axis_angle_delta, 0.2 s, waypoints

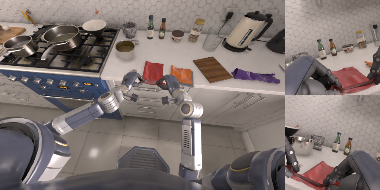R 489 -47 499, 47 50 -73, 84 0 55, 0, tips 14 40 125, 24 48 125, 4 49 126, -10 43 56, -22 42 51. L 490 50 499, 48 -50 -72, -84 -1 -55, 0, tips 14 -41 125, 25 -51 125, 4 -51 126, -10 -43 56, -22 -42 51. Base. Head 6 57. Camera 102 8 970, 54 5 -84, 10 -100 0

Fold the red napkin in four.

right position: -0.9 -0.1 1.3; rotation: -0.02 1.00 0.01 5.8; gripper: 0.0; thumb: 0.3 2.4 -1.0; index: -0.4 -1.0 -0.4; middle: 0.1 -1.2 -0.7; ring: 0.0 0.0 0.0; little: 0.0 0.0 0.0
left position: -1.0 0.1 1.3; rotation: -0.02 1.00 -0.01 5.5; thumb: 0.3 -2.5 -1.1; index: -0.4 1.1 -0.5; middle: 0.1 1.2 -0.7; ring: 0.0 0.0 0.0; little: 0.0 0.0 0.0
base: 0.0 0.0 0.0
